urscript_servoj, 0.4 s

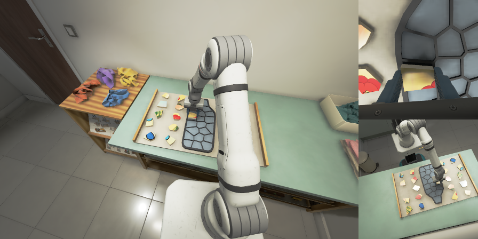R joints -13 42 102 0 35 20, 590 121 52, 1 0 -100, -11 -99 0, 50. Torso joints 514. Base. Camera -1 157 739, 62 5 -79, 9 -100 0
servoj([-0.2264, 0.7384, 1.7850, -0.0083, 0.6121, 0.3459])
rq_move(138)
set_torso([0.514])
set_base([0.000, 0.000, 0.0000])

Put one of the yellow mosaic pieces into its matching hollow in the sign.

servoj([-0.2266, 0.7626, 1.7865, -0.0087, 0.5858, 0.3462])
rq_move(177)
set_base([0.000, 0.000, -0.0001])
